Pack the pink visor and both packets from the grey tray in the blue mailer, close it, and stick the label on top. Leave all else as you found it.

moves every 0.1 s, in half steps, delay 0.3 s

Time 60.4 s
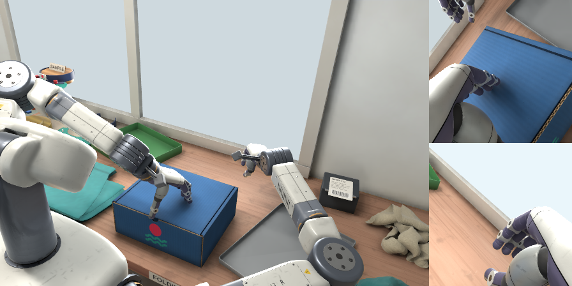C529 R540652480485589542501457590027t515526624i521568625m504568625r488569621l472571609e567633356 L479655432499600497424497436096t515512623i521394624m504393625r487393621l472397603e386578443

R614504455532526488500e510544430
R617506458532526488500
R616506457530524486500 L500502500
R614506458530524486500
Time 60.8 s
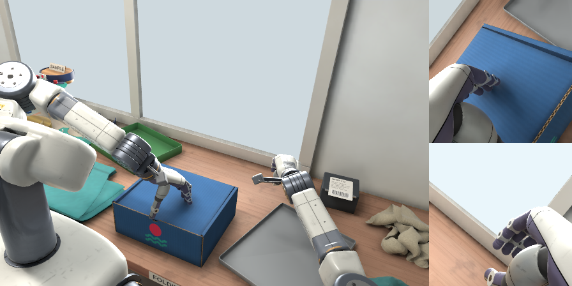C529 R562653472499579562510439578027t515526624i521568625m504568625r488569621l472571609e570639340 L479655432498600496424496436096t515512623i521394624m504393625r487393621l472397603e386578444

R612504458529524488500
R610506460529524488500
R599506464525520489500 Lm500501501
R576508473518516491500
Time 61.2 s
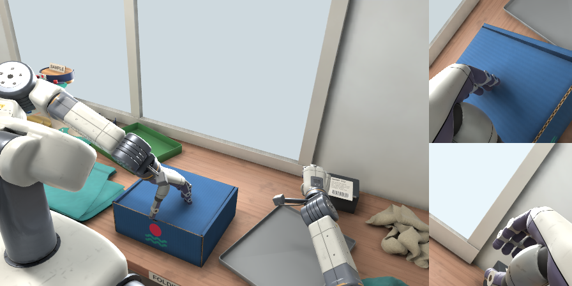C529 R585653464516564575516423562027t515526624i521568625m504568625r488569621l472571609e569652331 L479655432498600496424496436096t515512623i521394624m504393625r487393621l472397603e386578444

R548504483512510495500
R521502494
hold
hold
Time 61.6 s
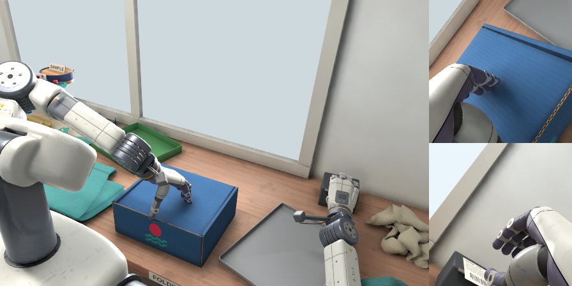C529 R603653458529551581518414548027t515526624i521568625m504568625r488569621l472571609e565664329 L479655432498600496424496436096t515512623i521394624m504393625r487393621l472397603e386578444

hold
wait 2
R499502502
Lm500502500
hold
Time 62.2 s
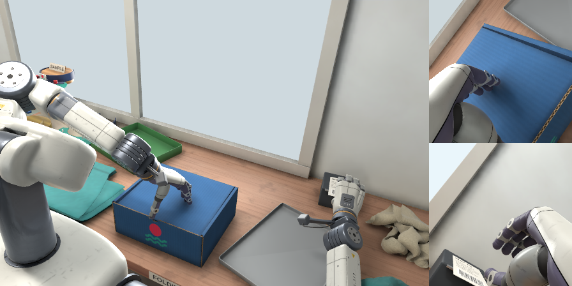C529 R604653458531550581518413546027t515526624i521568625m504568625r488569621l472571609e564665329 L479655432498600497424496436096t515512623i521394624m504393625r487393621l472397603e386578444

hold
R504516508499500502500 L500482500t500495501i500505501m500507500r500507500l500505503
R507532516497500500500 L499462502497502500500t500488501i500512501m500513500r500513500l500510505
R512554529496500502500 L492444512500514500500t500485501i500514501m500512500r500512500l500510505
R516564537496500502500 L483442523501528498500t500487500i500512500m500512500r500512500l500510504
R518554544493500502500 L470452538503536497500t500488500i500511500m500512500r500512500l500511502
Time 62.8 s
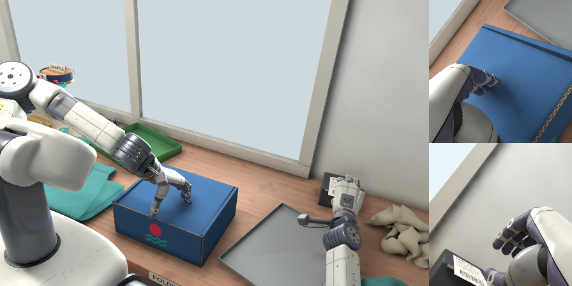C529 R604655458530550581518414547027t515526624i521568625m504568625r488569621l472571609e564666331 L479653432498600496424496436096t515509624i521398625m504398625r487397621l472400605e385577443

R518532547493500502500 L463466547501536498500t500487500i500511500m500512500r500512500l500512501e423538513
R518510541 L465480544501530498500t500488500i500511500m500512500r500512500l500510500e438536511
R514504533 L473488532501522498500t500489500i500512500m500512500r500512500l500510499e457528508
R509500518 L486496517501512498500t500491500i500512500m500512500r500512500l500510500
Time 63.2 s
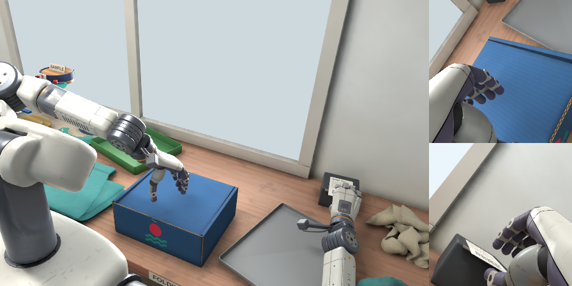C529 R607666466530553579519415550027t515526624i521568625m504568625r488569621l472571609e562667339 L475643437498600497413497450061t515492624i521415626m504415625r487414621l473415610e372582445

R504500508 Lt500491500i500506500m500505500r500505500l500504500
Lt500497500i500505500m500505500r500505500l500504500
Lt500497500
Li500503500m500501500r500503500
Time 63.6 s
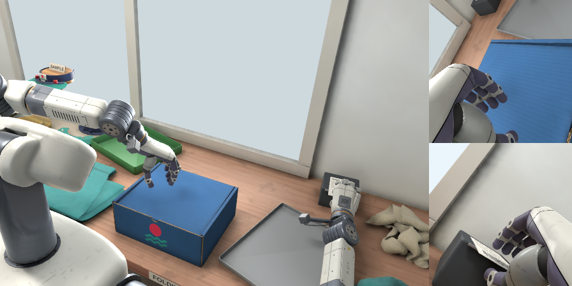C529 R610667471529555579519416551027t515526624i521568625m504568625r488569621l472571609e562665345 L470641443499600498408498462033t515478624i521430626m504430625r487429622l473428609e366586446

Rt500505500i500495500m500495500r500496500l500495500 Lt500497500i500501500m500501500
Lt501496499i500503499m500502500
Rt500505500i500495500m500495500r500496500l500495500 Lt500499500i500500499m500501500
Rt500504500i500495500m500495500r500496500l500495500 Li500499500
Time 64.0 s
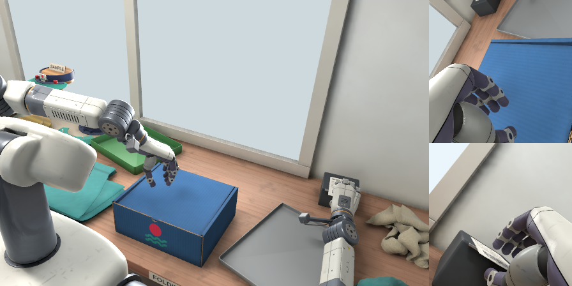C529 R610667471529554579519416551027t515526624i521567625m504568625r488568621l472570609e562665345 L470641443499600498408498462026t515474624i521434626m504433625r487433621l473431609e366586446

Rt500504500i500495500m500495500r500496500l500495500
Rt500504500i500495500m500495500r500496500l500495500
Rt500504500i500495500m500495500r500496500l500495500
Rt500505500i500495500m500495500r500496500l500495500
